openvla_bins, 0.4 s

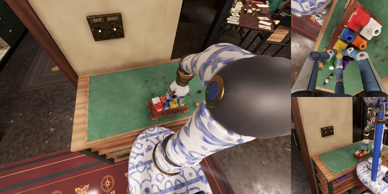R 167 16 645, 0 57 82, -25 -80 55, 14, tips 0 -15 145, 13 7 145, -13 7 145. Base. Head -15 55. Camera 662, 0 -57 -82

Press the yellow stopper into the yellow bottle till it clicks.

128 122 120 128 128 128 40 128 128 128 128 128 128 128 128 128 128 128 128 128 128
